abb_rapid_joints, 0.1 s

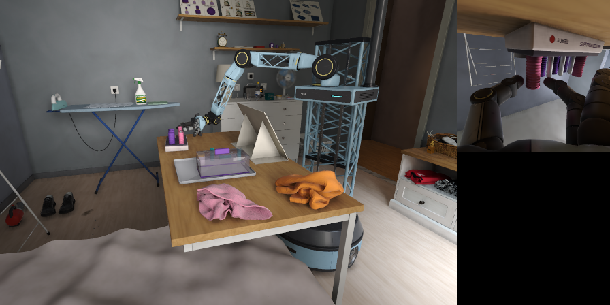R joints 67 79 1 76 105 73 115, 636 -655 854, 99 6 -13, -6 100 0, 40, tips 0 -32 176, 30 119 162, 0 30 178, -30 124 157. Torso joints 594. Base. Camera 1487 837 1223, -61 -73 -30, -77 64 0
MoveAbsJ [66.6,78.8,1.3,75.6,104.7,73.4,114.8], vmax, fine, tool0;
g_MoveTo 39.5;
Set_thumb [0.0,-32.4,175.7];
Set_index [30.3,119.3,161.7];
Set_middle [0.0,30.4,177.8];
Set_ring [-30.3,124.4,157.2];
Set_torso [593.6];
Set_base [0.0,0.0,0.0];

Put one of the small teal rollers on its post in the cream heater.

MoveAbsJ [65.3,75.4,-0.8,76.0,99.6,73.0,119.1], vmax, fine, tool0;
g_MoveTo 39.8;
Set_thumb [0.0,-32.2,175.6];
Set_index [30.3,122.7,158.4];
Set_middle [0.0,30.2,177.8];
Set_ring [-30.3,124.3,157.3];
